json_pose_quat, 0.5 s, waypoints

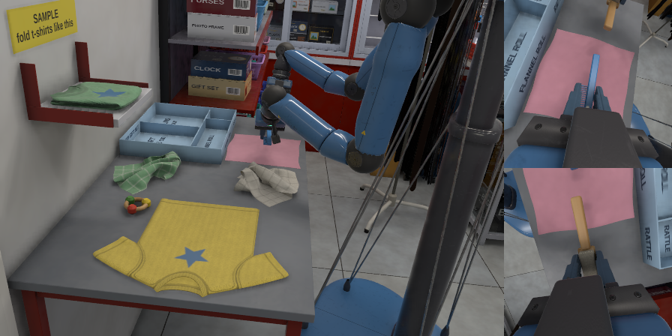R 565 -235 905, -4 32 -95, 93 36 9, 31. L 480 -3 900, 30 -57 -76, -89 -46 0, 26. Base. Camera -91 1275 1443, 39 -81 -43, -88 -46 7
{"right": {"position": [0.565, -0.235, 0.905], "rotation": [0.106, -0.551, -0.818, -0.125], "gripper": 0.031}, "left": {"position": [0.480, -0.003, 0.900], "rotation": [0.178, 0.802, -0.487, 0.295], "gripper": 0.026}, "base": [0.000, 0.000, 0.000]}

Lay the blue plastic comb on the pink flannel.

{"right": {"gripper": 0.021}, "left": {"position": [0.470, -0.028, 0.883], "rotation": [0.193, 0.781, -0.518, 0.291], "gripper": 0.016}}
